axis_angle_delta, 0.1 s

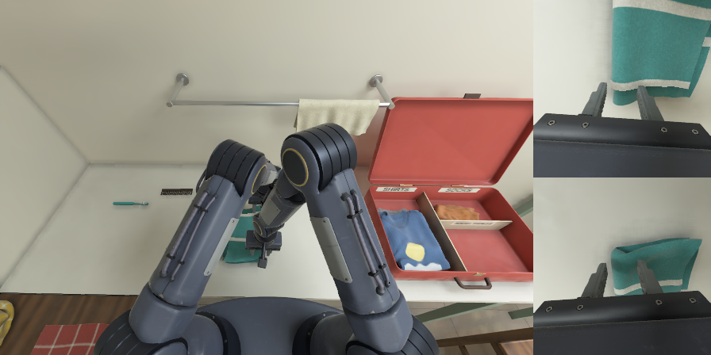R 349 22 55, 0 12 -99, 0 99 12, 44. L 520 22 53, -1 13 -99, 0 99 13, 45. Base. Head 0 50. Camera 51 0 821, 64 0 -77, 0 -100 0

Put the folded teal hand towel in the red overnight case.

right position: 0.0 0.0 -0.2
left position: -0.1 0.0 -0.2
base: 0.0 0.0 0.0
head: -0.1 -0.1
